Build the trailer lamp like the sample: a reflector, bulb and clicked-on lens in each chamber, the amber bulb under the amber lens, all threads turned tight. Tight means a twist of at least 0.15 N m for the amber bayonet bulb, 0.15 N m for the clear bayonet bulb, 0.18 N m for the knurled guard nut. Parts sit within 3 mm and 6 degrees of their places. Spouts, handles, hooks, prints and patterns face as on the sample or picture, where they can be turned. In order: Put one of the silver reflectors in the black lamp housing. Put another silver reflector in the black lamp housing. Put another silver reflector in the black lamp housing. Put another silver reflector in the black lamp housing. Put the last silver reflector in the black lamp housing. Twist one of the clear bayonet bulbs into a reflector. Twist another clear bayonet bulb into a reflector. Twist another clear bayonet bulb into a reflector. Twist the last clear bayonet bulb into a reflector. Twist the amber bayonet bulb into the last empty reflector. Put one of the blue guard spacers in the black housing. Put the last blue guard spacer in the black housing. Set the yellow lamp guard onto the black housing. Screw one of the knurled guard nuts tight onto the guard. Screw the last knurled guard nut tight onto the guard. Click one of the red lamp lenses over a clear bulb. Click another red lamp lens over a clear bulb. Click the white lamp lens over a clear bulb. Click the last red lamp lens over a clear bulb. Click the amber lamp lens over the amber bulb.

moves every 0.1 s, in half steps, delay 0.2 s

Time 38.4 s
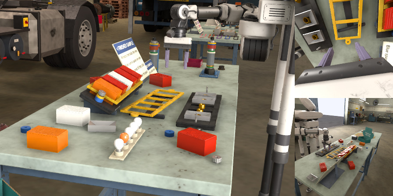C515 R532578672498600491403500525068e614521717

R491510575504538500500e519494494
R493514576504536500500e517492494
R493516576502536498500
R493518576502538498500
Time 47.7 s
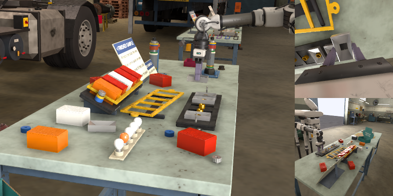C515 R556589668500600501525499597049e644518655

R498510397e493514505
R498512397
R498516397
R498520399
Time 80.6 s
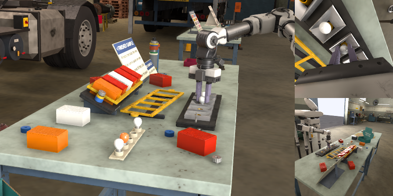C515 R554599618501600501580500440024e632522657

hold
hold
hold
R500480500
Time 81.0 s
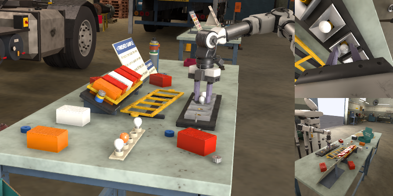C515 R554599617501600501579500439037e632522657

R498464496500498500507
R486462482500492500500
R468470464500482500500e456496497
R452484446500472500500
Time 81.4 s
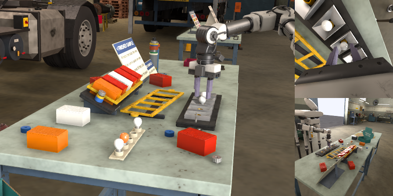C515 R553595617501600501580500440037e632520656

R443494435500466500500
R438500428500464500500
R438500428500464500500
R438500428500464502500
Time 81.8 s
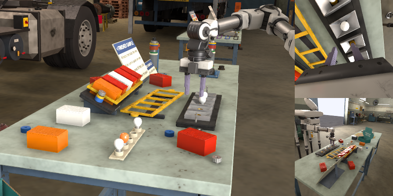C515 R542591605501600501591500459044e618520655

R438500430500464502500
R438500430500464500500
R440500431498464500500
R440500429498464502500e423518457
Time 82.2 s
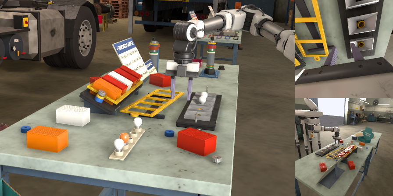C515 R530591591500600501598500482044e598521649

R438498428500466502500e423518451
R438498428500464502500
R438500430500464502500
R438500430500464502500
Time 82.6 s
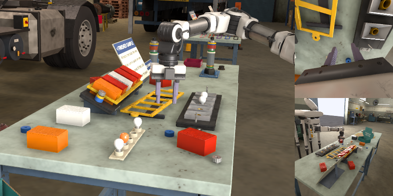C515 R516591576500600500600500509044e580524639

R438500430500466500500
R443500435500468500500
R448500442500470502500
R461498455500476502500
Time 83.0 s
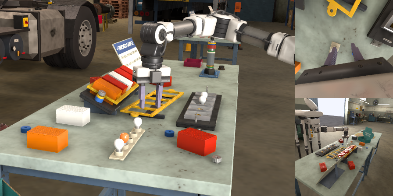C515 R502591561500600500594499535044e565527625

R473498471500486502500
R487500486500494502500
R496500496
hold
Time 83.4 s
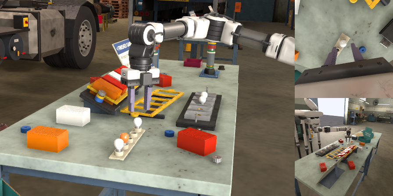C515 R494591551500600501586499551044e557529614

hold
R500514502498500500500
R500528502
R500536500
R500536500
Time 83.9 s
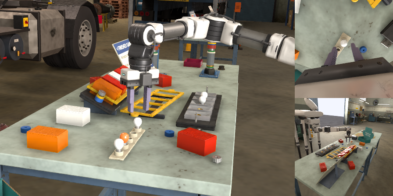C515 R493592550500600500585500552044e557529614

R500534500
R500528500
R500518500
hold
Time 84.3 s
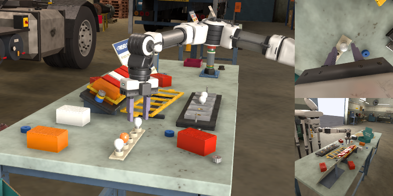C515 R493599550500600500585500552044e556533614

hold
R500498500500500500477
hold
hold
hold
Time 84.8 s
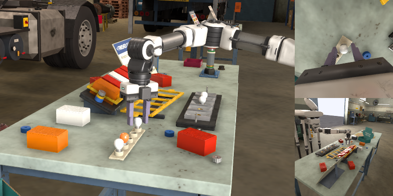C515 R493602550500600500585500552044e556534614

hold
R500500500500500500494
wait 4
R500480500
R504460504500498500500
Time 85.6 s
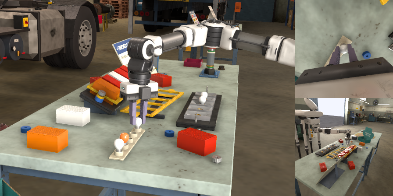C515 R493602550500600500585500552024e556534614

R515454524500496500500
R531458548500494500500
R546468570500490500500
R557478583500488498500
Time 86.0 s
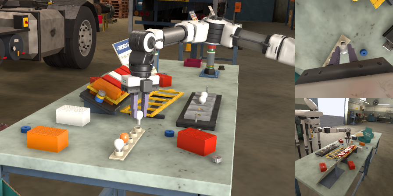C515 R494596551500600500585500553024e558531616

R560482590500488498500e568496576
R560482592500488498500
R560482592500488500500
R560482590502486500500
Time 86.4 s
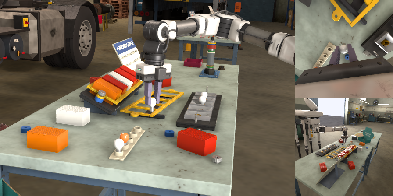C515 R506589569500600500580500560024e571527632

R560482590502486498500
R558482589500488498500
R558482591500488498500
R560482592500488500500
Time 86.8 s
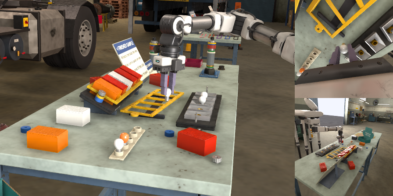C515 R519585589500600500574500568024e589525646

R560482590500488500500
R560482590500488498500
R558484589502488498500
R558490591502488500500e589512516
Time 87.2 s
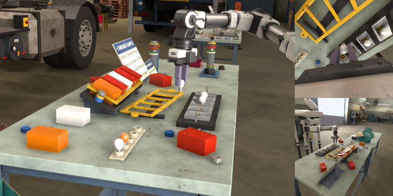C515 R531581606499600499568501573024e610525654

R560500592500488500500e591524515
R560510590500488500500
R556526587500486498500
R553538583502486498500
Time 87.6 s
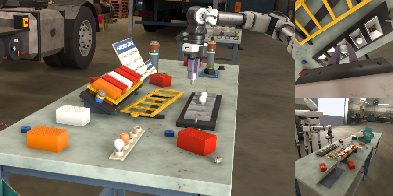C515 R544579626500600500561500579024e630528658

R547546576502486500500
R543546565500488500500
R531538548500492500500
R521524531
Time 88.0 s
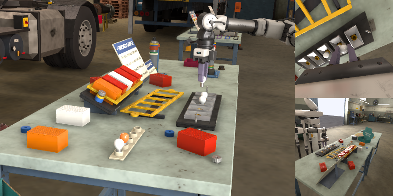C515 R558586646500600500551500586024e647534659

R510512515
hold
hold
hold
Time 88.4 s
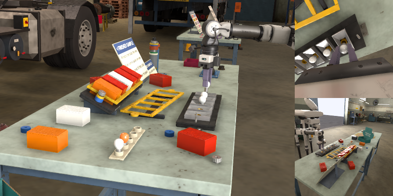C515 R563592653500600500548500588024e653538658

R498506500
R498514500502498498500
R498520500
R500522500500500500500
R500522500
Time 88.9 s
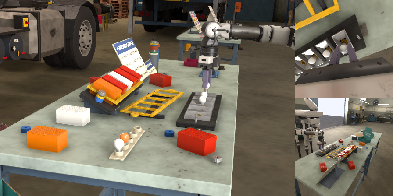C515 R563594653501600500548499588024e652538658

R500524500500508500500
R500516500500544500500
R500506500500584500500e502504500
R500504500500602500500
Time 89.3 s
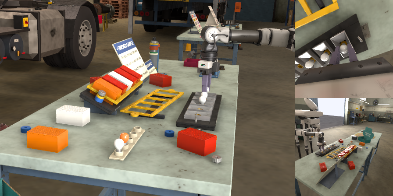C515 R563598653501600500548499587024e652541658

R500504500500606500500
R500504500500608502500
R498504500500608502500
R498502500500606500500e502496500
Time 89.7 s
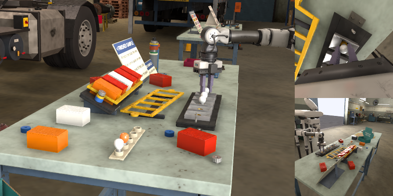C515 R563599653501600500594499535024e652540658

R498502500500606502500
R498502500500608502500
R498502500500602502500
R498500500500564502500
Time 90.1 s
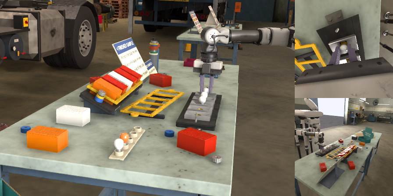C515 R563599653501600500591499458024e652539658

R496500500500526500500
hold
hold
R496498500
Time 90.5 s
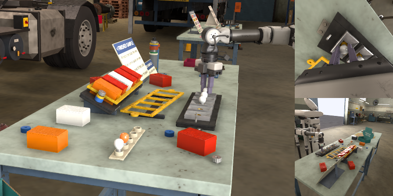C515 R563599653501600501562500421024e653537658

hold
R496496500
hold
hold
R496496500500500502513
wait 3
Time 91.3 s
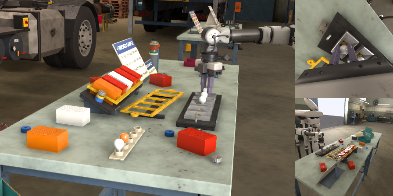C515 R563599653500600501561500421024e653537658

hold
R500500500
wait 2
R500480500e498498500
R498462496500500500507
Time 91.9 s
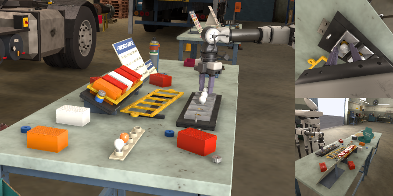C515 R563599653500600501561501421037e652537658

R487462472500494500500
R472472446500486498500
R460486425498478498500
R454496412498474500500
